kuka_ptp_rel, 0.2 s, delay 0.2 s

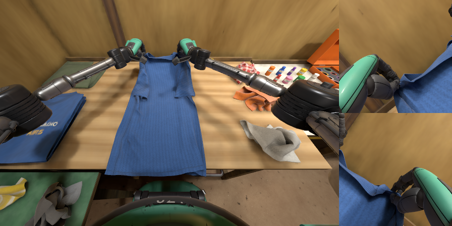R joints 80 26 -80 67 0 -25 77, 777 -59 949, 64 18 -74, 71 21 67, 0, tips 17 46 121, 20 61 126, 4 60 125, -13 54 121, -28 56 109. L joints 78 33 -77 65 7 -17 70, 789 146 945, 64 -17 -75, -72 20 -66, 0, tips 15 -49 120, 17 -56 125, 3 -57 126, -13 -49 121, -28 -51 109. Torso joints 226. Base. Head 0 46. Camera 142 0 1267, 59 0 -81, 0 -100 0

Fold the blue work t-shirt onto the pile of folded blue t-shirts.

R: PTP_REL {A1 -4.61, A2 -4.72, A3 7.67, A4 -7.86, A5 -11.92, A6 5.86, A7 3.39}
L: PTP_REL {A1 -5.97, A2 -4.94, A3 10.07, A4 -5.42, A5 -11.22, A6 4.08, A7 0.92}
